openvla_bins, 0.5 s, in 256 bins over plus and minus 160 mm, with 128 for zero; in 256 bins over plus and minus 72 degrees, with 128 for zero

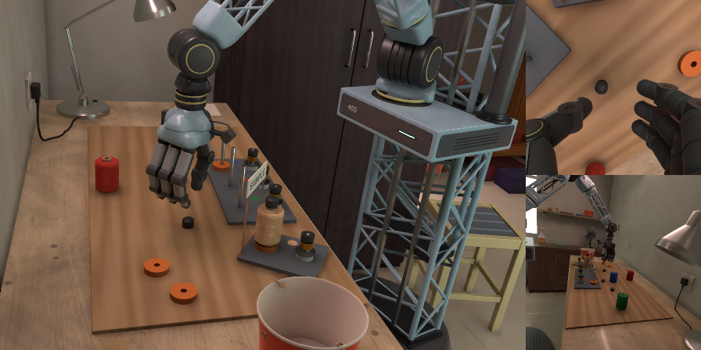R -160 25 1146, -11 91 41, -50 30 -81, 55, tips 0 -40 176, 30 38 178, 0 38 178, -30 38 178. Camera 623, 11 -91 -41

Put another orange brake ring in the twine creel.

109 185 61 128 128 128 92 128 128 128 128 128 128 128 128 128 128 128 128
